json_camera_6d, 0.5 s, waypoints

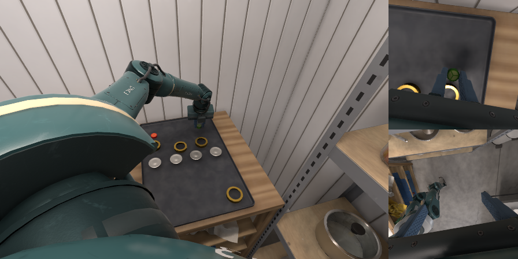R 339 385 -134, 0 75 67, 35 63 -70, 110. L 23 -23 878, -3 54 84, 99 -7 9, 24. Base. Head 50 42. Camera 634, 0 -74 -67
{"right": {"position": [0.339, 0.385, -0.134], "rotation": [0.937, -0.232, 0.261, 0.349, 0.625, -0.698], "gripper": 0.110}, "left": {"position": [0.023, -0.023, 0.878], "rotation": [-0.107, -0.837, 0.537, 0.994, -0.072, 0.085], "gripper": 0.024}, "base": [0.000, 0.000, 0.000], "head": [0.872, 0.731]}

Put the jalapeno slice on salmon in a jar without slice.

{"right": {"position": [0.338, 0.385, -0.134], "rotation": [0.938, -0.229, 0.261, 0.347, 0.624, -0.700], "gripper": 0.110}, "left": {"position": [-0.045, -0.060, 0.815], "rotation": [-0.106, -0.837, 0.537, 0.994, -0.070, 0.087], "gripper": 0.022}, "base": [0.000, 0.000, 0.000], "head": [0.855, 0.729]}
